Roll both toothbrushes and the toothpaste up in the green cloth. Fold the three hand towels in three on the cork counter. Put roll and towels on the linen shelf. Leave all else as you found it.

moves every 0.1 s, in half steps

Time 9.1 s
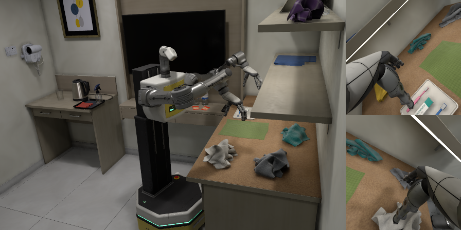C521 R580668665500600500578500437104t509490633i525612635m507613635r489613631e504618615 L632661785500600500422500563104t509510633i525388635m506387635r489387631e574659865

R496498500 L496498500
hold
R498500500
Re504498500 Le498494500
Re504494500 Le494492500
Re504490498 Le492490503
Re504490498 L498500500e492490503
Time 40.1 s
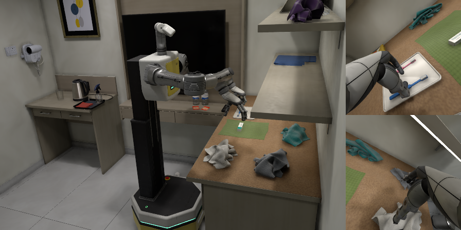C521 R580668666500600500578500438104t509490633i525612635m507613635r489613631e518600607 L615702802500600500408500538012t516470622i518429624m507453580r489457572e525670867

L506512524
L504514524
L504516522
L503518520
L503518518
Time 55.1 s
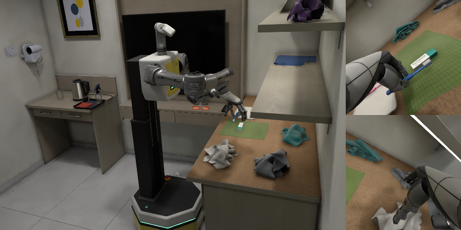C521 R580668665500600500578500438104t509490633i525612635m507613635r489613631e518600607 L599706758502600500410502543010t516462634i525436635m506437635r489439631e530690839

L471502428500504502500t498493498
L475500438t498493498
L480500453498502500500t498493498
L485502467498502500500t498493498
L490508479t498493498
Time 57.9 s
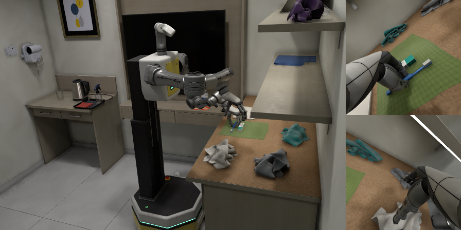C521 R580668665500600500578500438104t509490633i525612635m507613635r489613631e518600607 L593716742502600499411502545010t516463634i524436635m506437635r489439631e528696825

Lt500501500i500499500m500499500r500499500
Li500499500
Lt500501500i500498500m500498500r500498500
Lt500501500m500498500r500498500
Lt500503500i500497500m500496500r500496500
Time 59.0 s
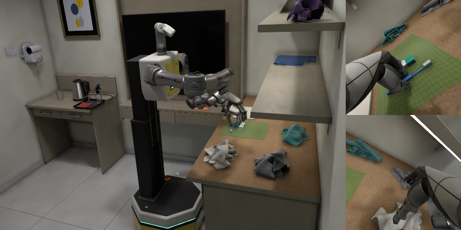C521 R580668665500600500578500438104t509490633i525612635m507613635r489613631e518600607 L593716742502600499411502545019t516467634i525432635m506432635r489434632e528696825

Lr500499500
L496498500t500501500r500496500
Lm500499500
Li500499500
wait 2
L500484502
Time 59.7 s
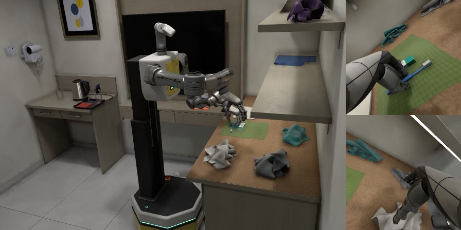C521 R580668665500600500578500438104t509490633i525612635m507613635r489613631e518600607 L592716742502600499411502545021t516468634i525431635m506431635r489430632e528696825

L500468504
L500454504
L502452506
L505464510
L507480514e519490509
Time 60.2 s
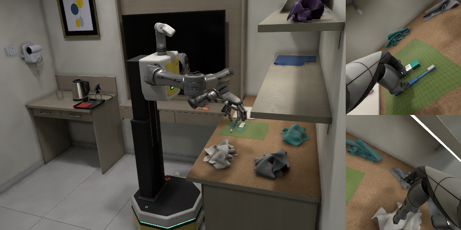C521 R580668665500600500578500438104t509490633i525612635m507613635r489613631e518600607 L593707743502600499411502545021t516468634i525431635m506431635r489430632e532695824

L516490525502498500500
L525496536
L536498549500498500500
L542500557
L551498568500498498500
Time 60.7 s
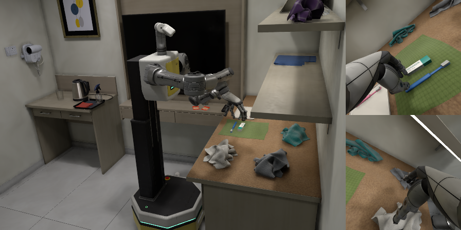C521 R580668665500600500578500438104t509490633i525612635m507613635r489613631e518600607 L601706753502600499410502544021t516468634i525431635m506431635r489430632e534692832

L558498574500496498500
L560498580
L562498582500496500500
L562498584500496500500
L564496581500496498500
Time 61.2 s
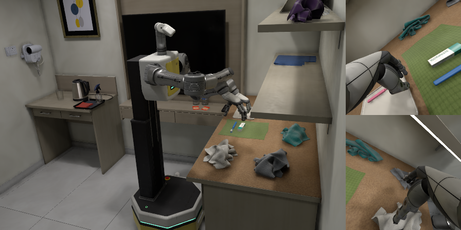C521 R580668666500600500578500438104t509490633i525612635m507613635r489613631e518600607 L617706773501600499409502541021t516468634i525431635m506431635r489430632e536684845

L560496580500496498500
L556498574
L549498569500496498500
L545498561
L534498550
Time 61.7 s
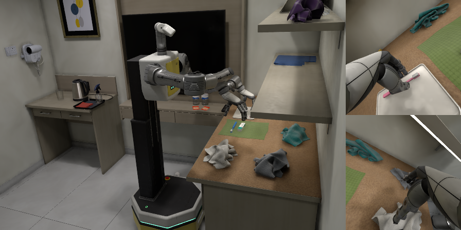C521 R580668666500600500578500438104t509490633i525612635m507613635r489613631e518600607 L631706791502600499408502539021t516468634i525431635m506431635r489430632e539677854

L527498538502498500500
L518504529
L516510525
L512518521
L509522519
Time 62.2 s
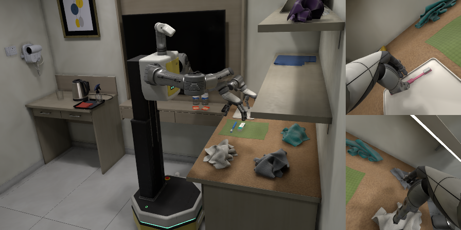C521 R580668666500600500578500438104t509490633i525612635m507613635r489613631e518600607 L637708800502600499407502538021t516468634i525431635m506431635r489430632e540674856

L505520514
L503514508
hold
L498500500
hold
hold
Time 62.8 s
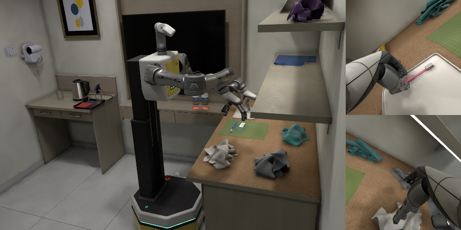C521 R580668666500600500578500438104t509490633i525612635m507613635r489613631e518600607 L638712802502600500407502538021t516468634i525431635m506431635r489430632e539674856

hold
hold
L498496498
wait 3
L498500498
L498502498
L498504498
L498506500
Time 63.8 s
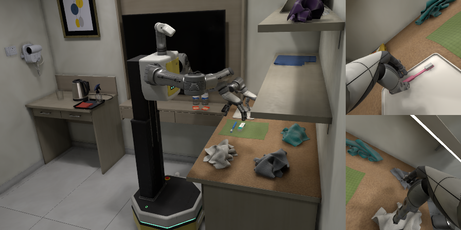C521 R580668666500600500578500438104t509490633i525612635m507613635r489613631e518600607 L638712801502600500407502538021t516468634i525431635m506431635r489430632e539675856

L498510500
L498510498
L498510498
L498508500
L498506500
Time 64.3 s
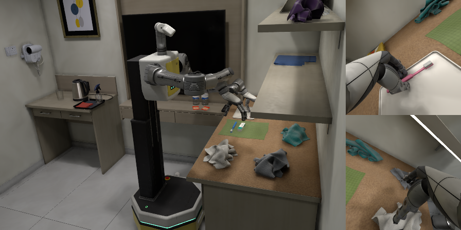C521 R580668666500600500578500438104t509490633i525612635m507613635r489613631e518600607 L638715802502600500407502538021t516468634i525431635m506431635r489430632e538676855

L498502498
L498500498
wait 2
Lt501496500i500503500m500503500r500504500
Lt501495500i500505500m500504500r500506500
Lt501495500i500505500m500504500r500506500
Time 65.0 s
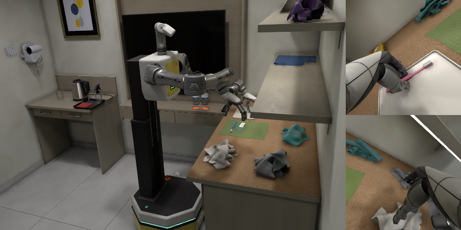C521 R580668666500600500578500438104t509490633i525612635m507613635r489613631e518600607 L638716801502600500407502538015t516465634i525433635m506433635r489434632e538676855

Lt501496500i500505500m500504500r500504500
Lt500499500i500501500m500500501
Lt500495498i500502499m500500499r500503500
Lt501492497i500504498m500501499
Lt501492497m500501499r500503499
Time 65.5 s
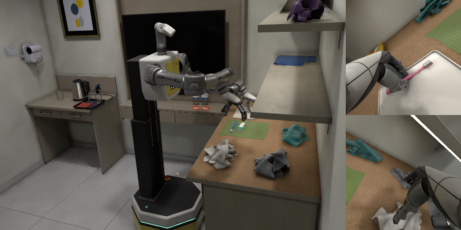C521 R580668666500600500578500438104t509490633i525612635m507613635r489613631e518600607 L639716801502600500407502538010t516462634i525436635m506436634r489438632e538676855

Lt500493498i499505499m500501500r500503499
Lt500493498
Lt500493499m500501500
Lt500493498
Lt500492498
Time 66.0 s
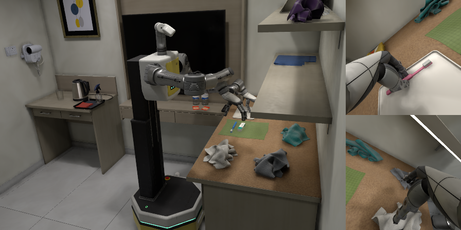C521 R580668666500600500578500438104t509490633i525612635m507613635r489613631e518600607 L638716801502600500407502538010t516462634i525436636m506436635r489439632e538676855

hold
hold
hold
L498492498
L498486498t500493498
L498476498t500493498
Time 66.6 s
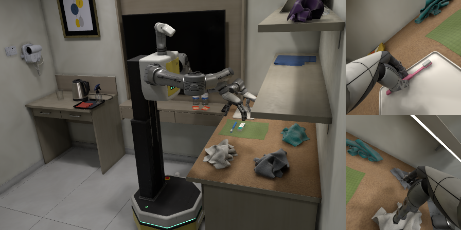C521 R580668666500600500578500438104t509490633i525612635m507613635r489613631e518600607 L638714801502600500407502538010t516462634i525436636m506436635r489439632e538676855

L496470498t500493498
L496466498t500493498
L496468498t500493498
L496474498t500493498
L498480496t500493498
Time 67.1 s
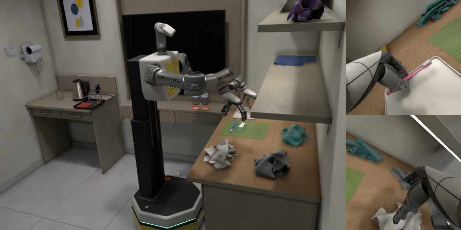C521 R580668666500600500578500438104t509490633i525612635m507613635r489613631e518600607 L638707801502600500407502538010t516462634i525436636m506436635r489439632e540673857

L498488498t500493498
Lt500493498
Lt500493498
Lt500493498
L496498498t500493498
L493494490t500493498
L487488481t500493498
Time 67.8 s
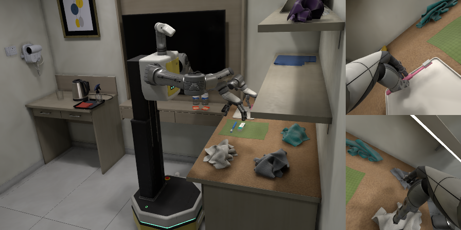C521 R580668666500600500578500438104t509490633i525612635m507613635r489613631e518600607 L638707800502600500407502538010t516462634i525436636m506436635r489439632e540673857

L482484467t500493498
L475486458t500493498
L472490452t500493498
L470494448500502500500t500493498
L467496440t500493498
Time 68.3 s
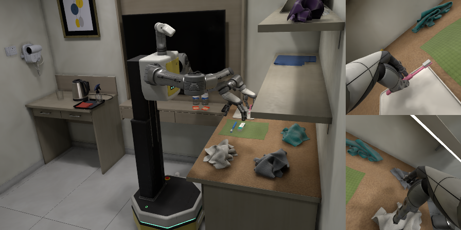C521 R580668666500600500578500438104t509490633i525612635m507613635r489613631e518600607 L632704790502600500408502538010t516462634i525436636m506436635r489439632e540676853

L463498433500504500500t499493498
L458498423t499493498
L456498419500504500500t499493498
L454498415498504500500t499493498
L453498413498506500500t499493498
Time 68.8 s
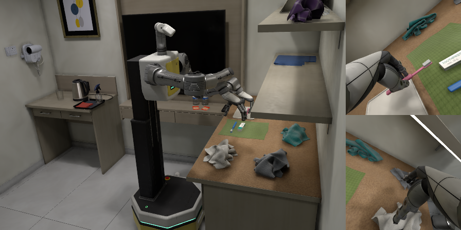C521 R580668666500600500578500438104t509490633i525612635m507613635r489613631e518600607 L622704771502600499409503541010t516462634i525436636m506436635r489439632e541683843

L454500415500506500500t499493498
L456498417t499493498
L456500421500504502500t499493498
L460498427t499493498
L465498436500504500500t499493498
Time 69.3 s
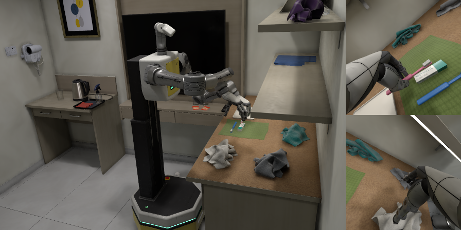C521 R580668665500600500578500438104t509490633i525612635m507613635r489613631e518600607 L611704750502600499410502544010t516462634i525436636m506436635r489439632e543689829

L470498446500504500500t499493498
L477498460t499493498
L482500469498502500500t499493498
L488502479t499493498m500501499
L491508485t499493498e503502492
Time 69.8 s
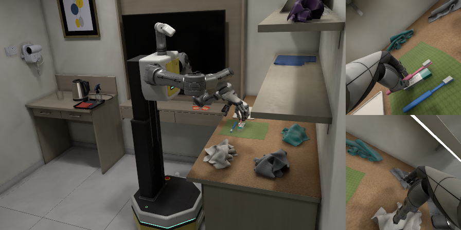C521 R580668665500600500578500438104t509490633i525612635m507613635r489613631e518600607 L606705740502600499411502546010t516462634i525436636m506436635r489439632e543692821

L493514488t499493498
L493520490t499493498m500501500
L493522492t499493498
L496520494t499493498
L496514496t499493498
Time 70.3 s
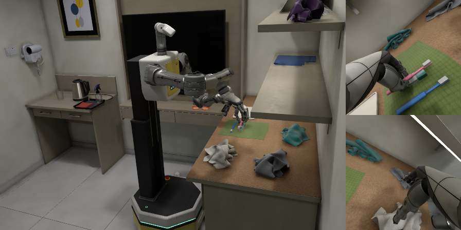C521 R580668665500600500578500438104t509490633i525612635m507613635r489613631e518600607 L605710737502600499411502546010t516462634i525436636m506436635r489439632e541693821

L496510498t499493498
Lt499493498
L498502500t499493498
Lt499493498
L498498500t499494498
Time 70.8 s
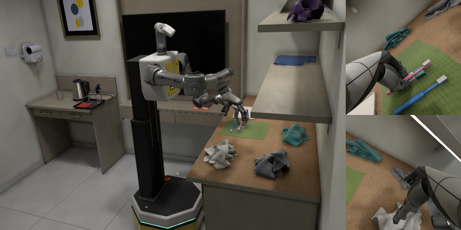C521 R580668665500600500578500438104t509490633i525612635m507613635r489613631e518600607 L604711737502600499411502546010t516462634i525436636m506436635r489439632e540693820

Lt499494498i500505498
Lt499493498
Lt499493498
Lt499493498
Lt499493498
L500500502t499493498
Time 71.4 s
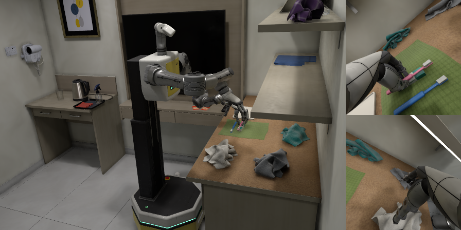C521 R580668665500600500578500438104t509490633i525612635m507613635r489613631e518600607 L604711737502600499411502546010t516463634i525437635m506437634r489439632e541693820

Lt499493498
Lt499493498
Lt499493498
Lt499493498
Lt499496499i499502499r500501500
Lt500499500i500501500r500501500
Lt500501500i500499500m500499500r500499500
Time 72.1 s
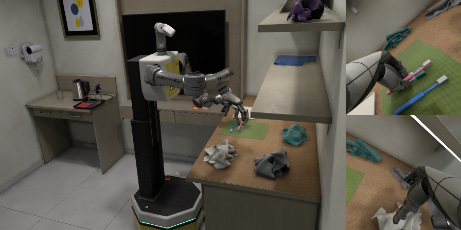C521 R580668665500600500578500438104t509490633i525612635m507613635r489613631e518600607 L605711737502600499411502546011t516464634i525436635m506437634r488439632e540693821

hold
Lt500501500i500499500m500498500r500498500
Lt500501500i500499500m500498500
Lt499505500i500495500m500495500r500495500
Lt499506500i500494500m500494501r500491499
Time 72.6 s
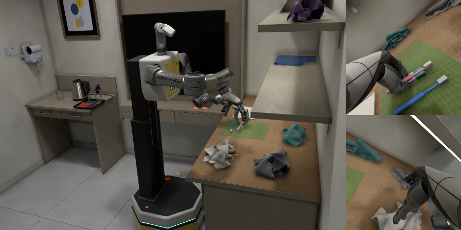C521 R580668665500600500578500438104t509490633i525612635m507613635r489613631e518600607 L605711737502600499411502546019t516467634i525432635m506432635r488434632e541693821

Li500495500
hold
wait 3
L498496502
hold
hold
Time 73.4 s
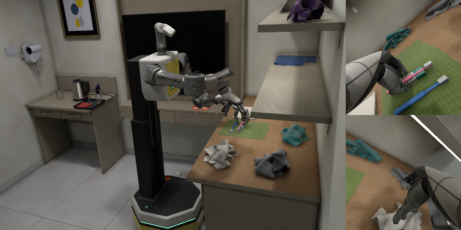C521 R580668665500600500578500438104t509490633i525612635m507613635r489613631e518600607 L605711737502600499411502546025t515470634i525429635m506429635r488428631e541693821

L498498500
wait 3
R496502504t500503501i500497501m500497500r500497500 L498492500
R495508508500498500500t501507501i500493501m500493500r500493500 L498486502
R493514515500496500500t501509500i500491500m500490500r500490500 L498478502
R493520519500496500500t502510500i500490499m500490500r500490500 L496472504
R492526523500494500500t502509500i500491499m500490500r500490500 L496468504
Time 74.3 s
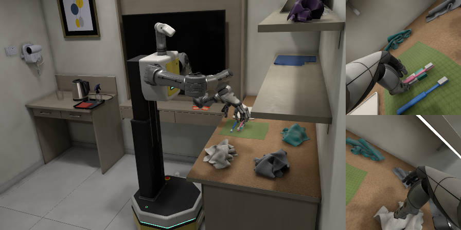C521 R580670667500600500579500439088t510499634i525603636m506604635r489604631e520602608 L604708737502600499411503546025t515470634i525429635m506429635r488428631e542693820

R490528525500494500500t502510500i500491500m500490500r500490500 L498468504
R490528527500494500500t502510500i500490500m500489500r500490500 L498474504
R490526529500494500500t502510500i500490500m500489500r500490500 L496482504
R490524531500494500500t502510500i500490500m500489500r500489500 L497490508
R490522531500494498500t502510500i500490500m500489500r500489500 L495496512
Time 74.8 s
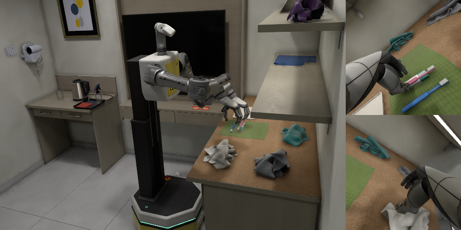C521 R578678675500600500583500444052t513516634i525585635m506585635r489585631e524607611 L604702738502600499411503546025t515470634i525429635m506429635r488428631e544692820

R491524535500494498500t501509500i500489500m500490500r500489500 L493500517502498500500
R491524539500494500500t501509500i500490500m500495500r500495500 L494500521
R491522543500492500500t501507500i500495500m500495500r500495500 L492500525500498500500
R491522547500492500500t500503500i500497500m500496500r500496500 L490500529500498500500
R492522549500492500500t500499500i500499500m500499500 L488500533500496500500
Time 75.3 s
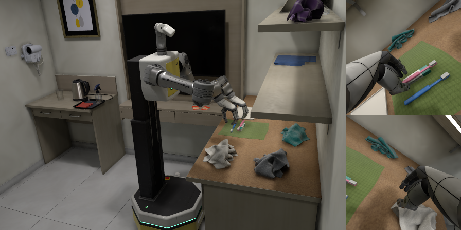C521 R576685685500600500586500449029t515528634i525573635m506573635r489574631e530613617 L602702744502600499411502545025t515470634i525429635m506429635r488428631e541692824

R492524551500492500500t500505499i500496499m500499499 L489500535
R492524551500492498500t500501500i500499500m500499500 L487500537500496500500
R490524551500494498500t500501500m500499500 L487500537
R492522551500494500500t500506499i500497500m500498500 L487500537500496502500
R492522551500492500500t500500501i500501500m500499500 L487502537
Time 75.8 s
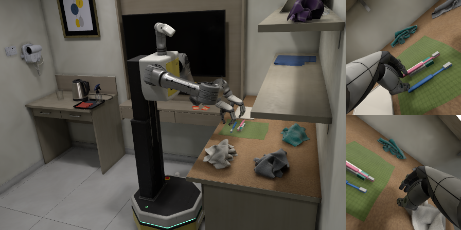C521 R574691698500600500589500455024t515531634i525570635m506572635r489572631e538619627 L600703753502600499409502542025t515470634i525429635m506429635r488428631e535692832

R492522549500492500500t500499500 L487502537500496500500e480492534
R491524545500494498500m500501500 L487502535
R491524541500494498500t500499500 L484502533502496500500
R493522539 L486502531
R493522535500496500500 L488502527
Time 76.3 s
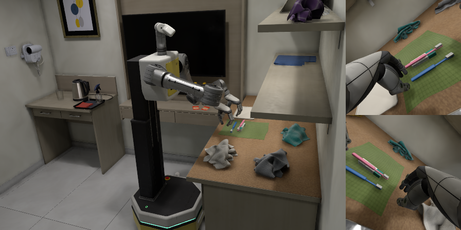C521 R573698709501600499592499460026t515530634i525572635m506572635r489572631e543625636 L597704762502600500408502539025t515470634i525429635m506429635r488428631e529690840

R494522531500496500500 L488502525500498500500
R494522525 L487502519
R494522521 L487504515
R493522515 L489506511
R495522512e497526508 L491510509
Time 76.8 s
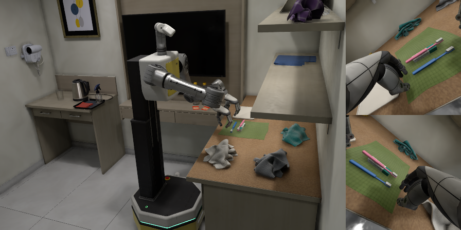C521 R572704716501600499592499461026t515530634i525572635m506572635r489572631e545630643 L594705767502600500408502538025t515470634i525429635m506429635r488428631e524689844

R495524510e497524508 L490516507
R495526510e497524510 L490520507
R495526508e499518510 L490522505
R494524506e499516508 L490524505
R496522506e498514506 L492522505
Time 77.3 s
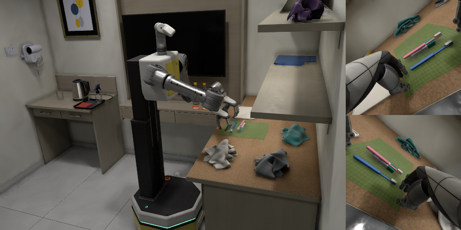C521 R571710719501600499592499461026t515530634i525572635m506572635r489572631e545636645 L592710769501600500408502538025t515470634i525429635m506429635r488428631e519689846

R496518506e496516504 L492520505
R496514504e498510504 L494516502
R496508500 L496510500
hold
L498500498
